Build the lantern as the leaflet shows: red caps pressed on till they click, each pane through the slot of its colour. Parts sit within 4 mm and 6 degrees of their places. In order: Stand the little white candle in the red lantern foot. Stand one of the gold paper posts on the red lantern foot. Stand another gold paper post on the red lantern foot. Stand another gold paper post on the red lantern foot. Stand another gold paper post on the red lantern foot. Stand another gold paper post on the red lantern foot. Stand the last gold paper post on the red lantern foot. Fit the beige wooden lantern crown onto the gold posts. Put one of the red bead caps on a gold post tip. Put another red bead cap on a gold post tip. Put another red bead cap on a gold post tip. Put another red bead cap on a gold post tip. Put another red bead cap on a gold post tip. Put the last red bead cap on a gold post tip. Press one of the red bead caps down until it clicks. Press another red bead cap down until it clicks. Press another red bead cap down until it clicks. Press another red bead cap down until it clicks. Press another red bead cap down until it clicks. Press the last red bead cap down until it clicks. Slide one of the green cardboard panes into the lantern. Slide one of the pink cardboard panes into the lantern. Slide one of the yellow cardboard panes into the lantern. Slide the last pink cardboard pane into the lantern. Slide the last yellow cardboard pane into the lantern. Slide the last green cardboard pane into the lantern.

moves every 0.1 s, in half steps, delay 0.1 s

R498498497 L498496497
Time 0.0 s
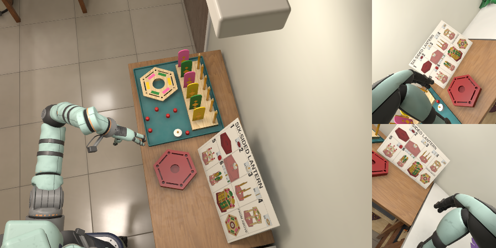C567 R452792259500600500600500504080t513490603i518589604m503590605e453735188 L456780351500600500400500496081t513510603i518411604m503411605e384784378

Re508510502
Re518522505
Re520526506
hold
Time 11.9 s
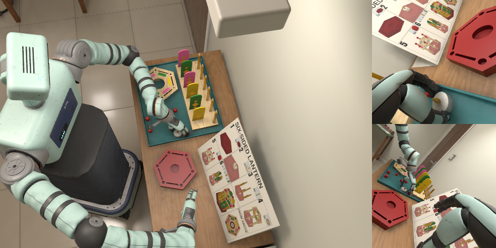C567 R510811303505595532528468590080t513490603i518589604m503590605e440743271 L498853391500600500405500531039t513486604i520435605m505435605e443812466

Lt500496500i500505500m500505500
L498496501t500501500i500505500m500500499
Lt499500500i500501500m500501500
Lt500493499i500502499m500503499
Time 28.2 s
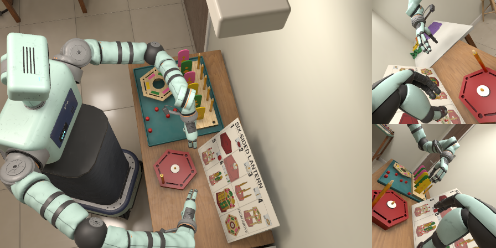C567 R510810303505595532528468590080t513490603i518589604m503590605e440743271 L512806366501600499467501594023t512479604i520443605m506443605e472782449

L551500591500496500500
L547504591
L544506591
L541510593503496501500
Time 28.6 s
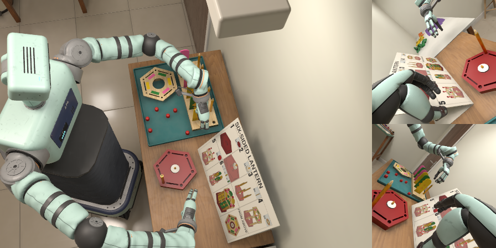C567 R510810303505595532528468590080t513490603i518589604m503590605e440743271 L524807386501600499465501594023t512479604i520443605m506443605e469781459

L539514594
L536518593500498500500
L532522591500498500500
L527526587
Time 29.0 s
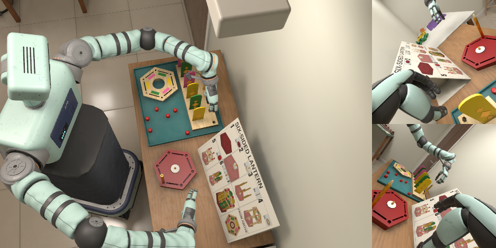C567 R510810303505595532528468590080t513490603i518589604m503590605e440743271 L533811407500600499463501593023t512479604i520443605m506443605e466781466

L517524563502498499500
L508520538
L501510516
hold
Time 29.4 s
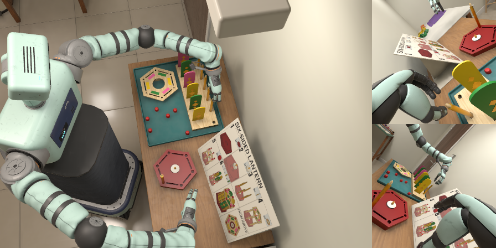C567 R510810303505595532528468590080t513490603i518589604m503590605e440743271 L536816419500600500462500593023t512479604i520443605m506443605e463782469

hold
hold
hold
L498496497
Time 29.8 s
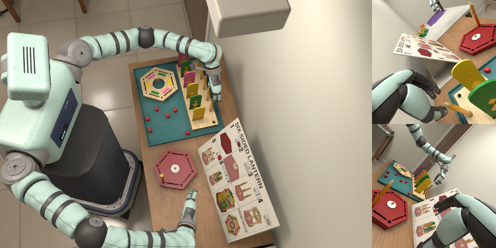C567 R510810303505595532528468590080t513490603i518589604m503590605e440743271 L536816419501600500462500593023t512479604i520443605m506443605e463782469

hold
L496496498
hold
L497496499
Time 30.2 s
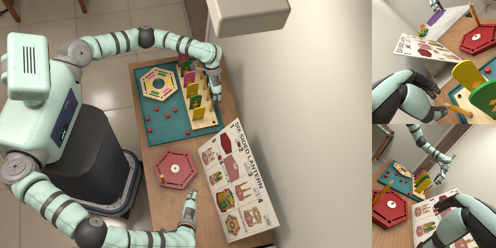C567 R510811303505595532528468590080t513490603i518589604m503590605e440743271 L536816419501600500462500593023t512479604i520443605m506443605e463782469

hold
L497504499
L498516501
L498530501
L498540501
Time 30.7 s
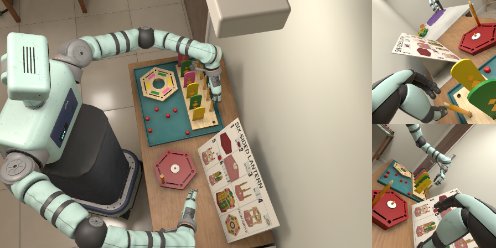C567 R510810303505595532528468590080t513490603i518589604m503590605e440743271 L536818419501600500462500593023t512479604i520443605m506443605e463783469

L497540499t500495500i500504500m500504500
L496534500
L497522499t500495500i500504500m500504500
Lt500496500i500504500m500504500
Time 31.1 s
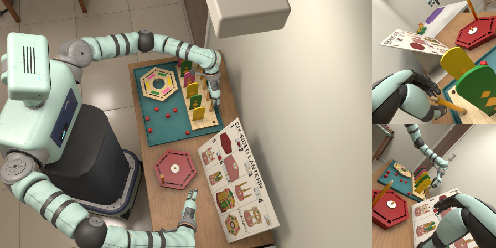C567 R510811303505595532528468590080t513490603i518589604m503590605e440743271 L536827419500600500462500593018t513476604i520446605m506446605e462787467

Lt500496500i500504500m500504500
Lt500496500i500504500m500504500
Lt500496500i500504500m500505500
Lt500496500i500504500m500505500
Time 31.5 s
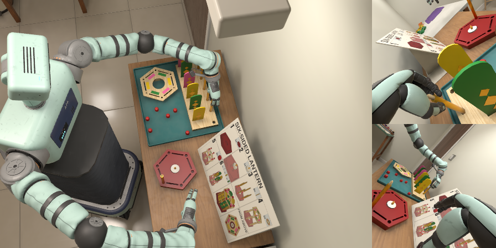C567 R510810303505595532528468590080t513490603i518589604m503590605e440743271 L536829419500600500462500593009t513471604i520450605m506450605e462788467

Lt500501500i500505500m499500500
Lt500497499i499500500m499500499
hold
hold
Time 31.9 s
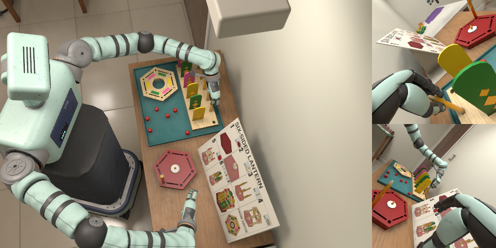C567 R510810303505595532528468590080t513490603i518589604m503590605e440743271 L536829419501600500462500593007t513472605i521453606m505452605e462788467

hold
L497482499
L497464499
L498454494
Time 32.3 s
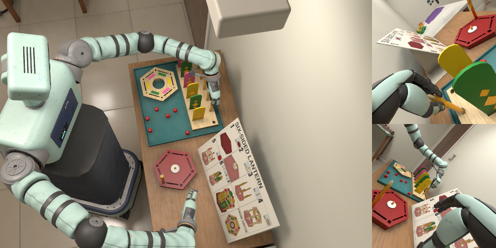C567 R510811303505595532528468590080t513490603i518589604m503590605e440743271 L536828419501600500462500593007t513470605i520451606m505451605e462788467

L498450482
L495450456
L491452427
L483458411
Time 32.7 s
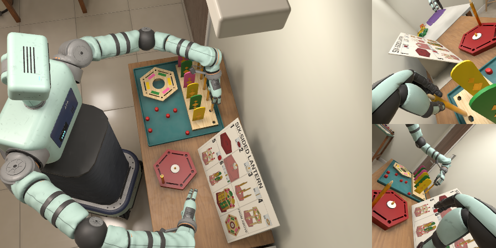C567 R510810303505595532528468590080t513490603i518589604m503590605e440743271 L536818414501600500462500593007t513470605i520451606m505451605e464783467

L477464405
L472470404
L467474405
L463478405
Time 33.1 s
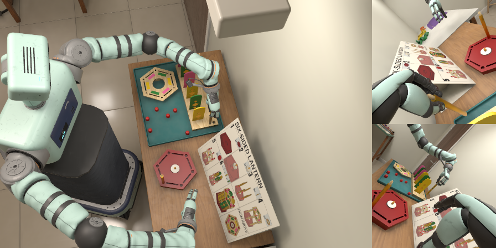C567 R510811303505595532528468590080t513490603i518589604m503590605e440743271 L532810394501600500462500593007t513470605i520451606m505451605e469781460

L460480404e515506450
L458484406
L457488407
L455492408499500498500
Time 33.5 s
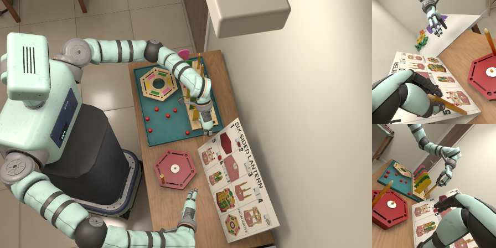C567 R510810303505595532528468590080t513490603i518589604m503590605e440743271 L524807373501600500462500593007t513470605i520451606m505451605e473781450

L453498409
L452502410
L451508413
L452518414
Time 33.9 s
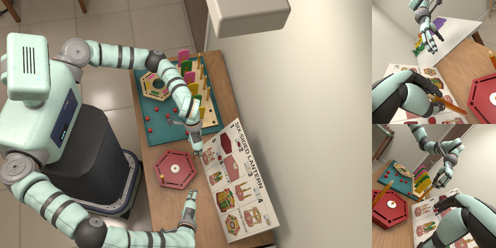C567 R510811303505595532528468590080t513490603i518589604m503590605e440743271 L515807352501600500462500593007t513470605i520451606m505451605e475781437

L453528419
L458542432
L468552450
L480548472
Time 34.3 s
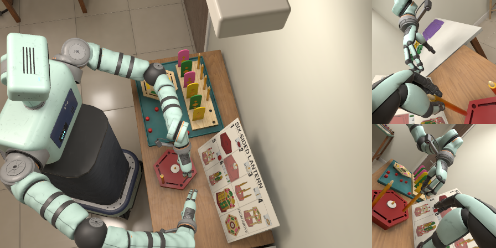C567 R510811303505595532528468590080t513490603i518589604m503590605e440743271 L505814334501600500462500593007t513470605i520451606m505451605e474785424

L489536490
L494520499
hold
hold
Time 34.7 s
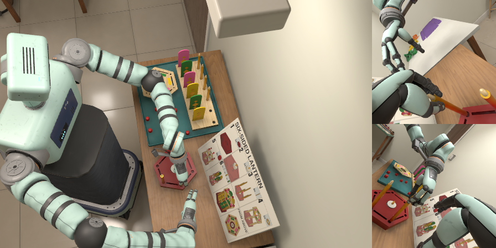C567 R510811303505595532528468590080t513490603i518589604m503590605e440743271 L502822330501600500462500593007t513470605i520451606m505451605e472789421

hold
hold
L498496504
L499496506
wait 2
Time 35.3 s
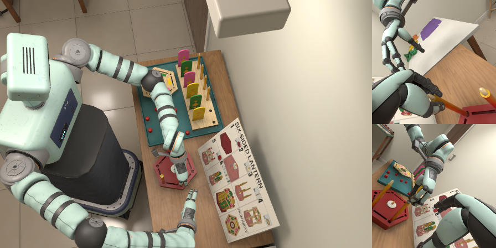C567 R510811303505595532528468590080t513490603i518589604m503590605e440743271 L502822330501600500462500593007t513470605i520451606m505451605e472789421

hold
L496500500
L493504500
L494504502
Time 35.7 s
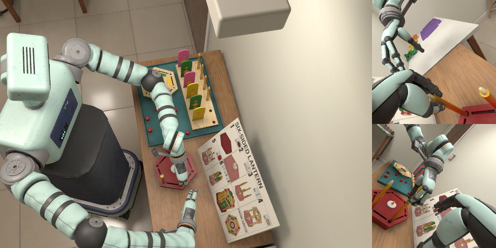C567 R510811303505595532528468590080t513490603i518589604m503590605e440743271 L502823330501600500462500593007t513470605i520451606m505451605e472789421

L497504502
L499508503
L499510503
L502512506
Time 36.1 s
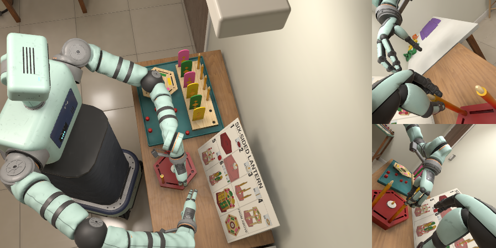C567 R510811303505595532528468590080t513490603i518589604m503590605e440743271 L502825330501600500462500593007t513470605i520451606m505451605e471790421

L504512507
hold
hold
hold
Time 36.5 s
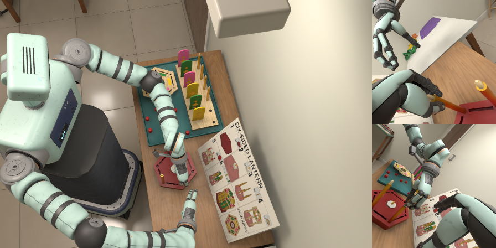C567 R510811303505595532528468590080t513490603i518589604m503590605e440743271 L503827331501600500462500593007t513470605i520451606m505451605e471792421

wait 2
Lt500499500
Lt500501500i500501500m500501500
Li500499500m500499500
Lt500502500i500498500m500498500
Lt500502500i500497500m500497500
Lt500503500i500496500m500496500
Lt500504500i500495500m500496500
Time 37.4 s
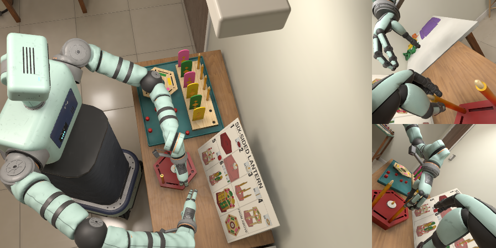C567 R510811303505595532528468590080t513490603i518589604m503590605e440743271 L503827331501600500462500593011t512472605i520449606m505449605e471792421

hold
Li500498500
hold
L498488504t500503500i500498500m500497501
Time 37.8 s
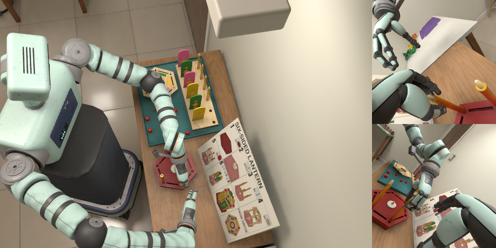C567 R510811303505595532528468590080t513490603i518589604m503590605e440743271 L503827331501600500462500593018t512476605i520445606m505446605e471792421

L498470504
L498454504m500498500
L500444507
L505442526
